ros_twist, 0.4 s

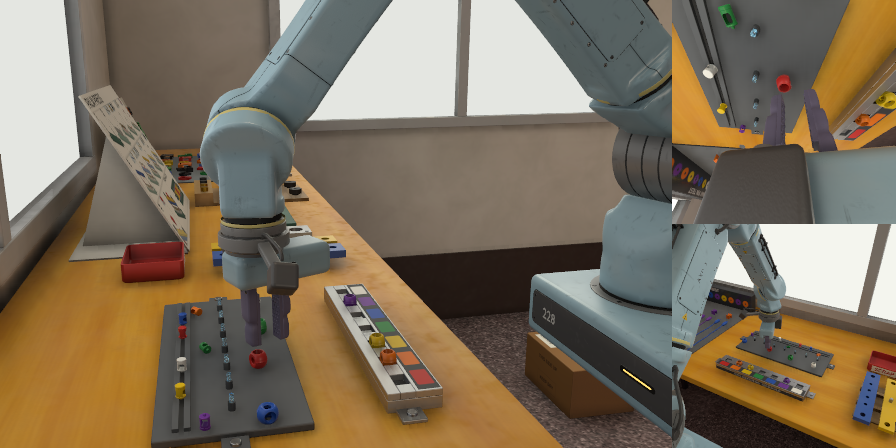R 572 57 50, 0 0 -100, -92 -38 0, 20. Base. Camera 626 693 321, -20 -95 -24, -98 21 -1

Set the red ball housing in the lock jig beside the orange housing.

twist: {linear: {x: 0.015, y: -0.004, z: -0.007}, angular: {x: 0.00, y: 0.01, z: 0.11}}
gripper: {position: 0.020}
cmd_vel: {linear: {x: 0.000, y: 0.000}, angular: {z: 0.000}}
